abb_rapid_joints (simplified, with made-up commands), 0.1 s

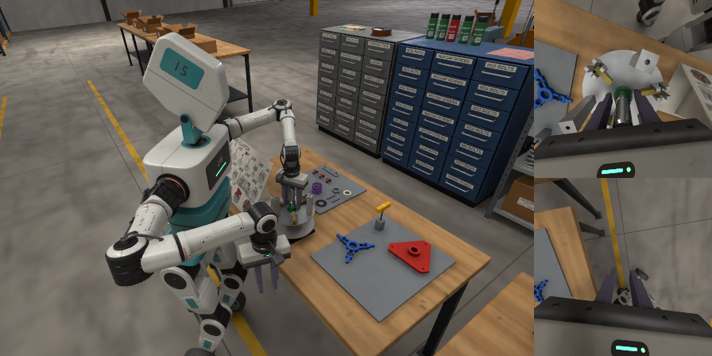R joints 129 66 -122 114 -75 88 -77, 399 -328 1028, 0 0 -100, -86 -50 0, 30. L joints 100 46 -107 122 -90 78 -29, 374 175 922, 0 0 -100, -97 24 0, 51. Torso joints 385. Base. Camera 579 -878 1789, -24 80 -56, 97 25 -5
T_ROB_R: MoveAbsJ [128.9,66.3,-121.6,113.6,-74.8,88.4,-77.3], v10, fine, tool0;
T_ROB_R: g_MoveTo 30.0;
T_ROB_L: MoveAbsJ [99.6,46.2,-106.8,121.9,-89.7,78.4,-29.5], v10, fine, tool0;
T_ROB_L: g_MoveTo 50.5;
Set_torso [385.0];
Set_base [0.0,0.0,0.0];

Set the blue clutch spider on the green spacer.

T_ROB_L: MoveAbsJ [100.0,46.3,-106.5,122.0,-89.2,78.8,-29.5], v20, fine, tool0;
T_ROB_L: g_MoveTo 55.5;
